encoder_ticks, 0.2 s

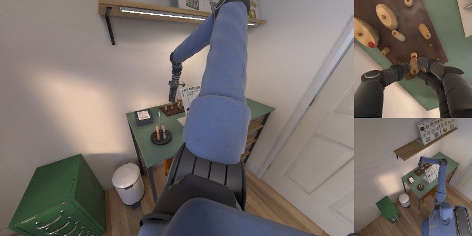R joints 5 129 -48 86 -38 44 -11, 421 -997 103, 16 5 -99, -21 98 2, 13, tips 0 -18 175, 15 18 177, -15 18 178. Torso joints 581. Base. Head -72 32. Camera 80 -95 519, 26 -80 -54, -95 -31 0
2103,3512,1501,3024,1614,2553,1918,13,0,-18,175,15,18,177,-15,18,178,581,0,0,2048,1231,2412

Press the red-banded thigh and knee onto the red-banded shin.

2105,3509,1499,3026,1615,2548,1919,0,0,-4,170,15,6,173,-15,7,174,581,0,0,2048,1232,2412
